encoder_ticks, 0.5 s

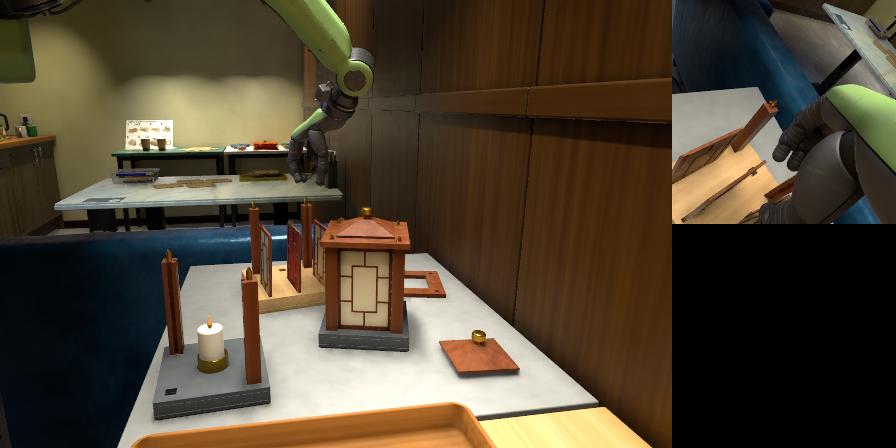R joints -63 112 63 67 44, 370 -521 263, 0 0 -100, 23 97 1, 37, tips 15 21 124, 23 73 125, 6 73 125, -10 40 66. Torso joints 848. Base. Camera -409 -1029 402, 84 48 -25, 50 -87 0
1335,3324,2765,2805,2551,37,15,21,124,23,73,125,6,73,125,-10,40,66,848,0,0,2048

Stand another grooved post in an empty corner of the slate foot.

1334,3322,2763,2807,2548,37,15,21,124,23,73,125,6,72,125,-10,41,66,848,0,0,2103
